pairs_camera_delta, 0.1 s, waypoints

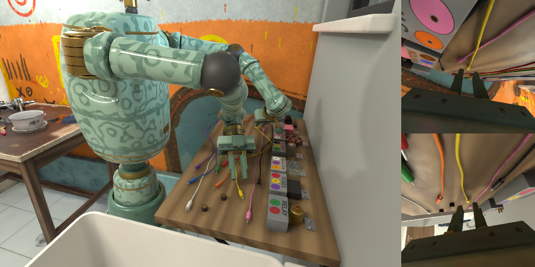R 114 124 690, 5 91 -41, 100 -2 6, 22. L 273 -46 1080, -10 31 94, -99 6 -13, 22. Base. Camera 433, 0 -92 -40

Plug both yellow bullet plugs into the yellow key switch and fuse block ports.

R: position x=+1 y=+10 z=-12 rotation rx=+0.1 ry=+0.0 rz=+0.0 | L: position x=-3 y=-2 z=+14 rotation rx=-0.2 ry=+0.3 rz=-0.1 | base forward=+0 left=+0 turn_left=+0.0
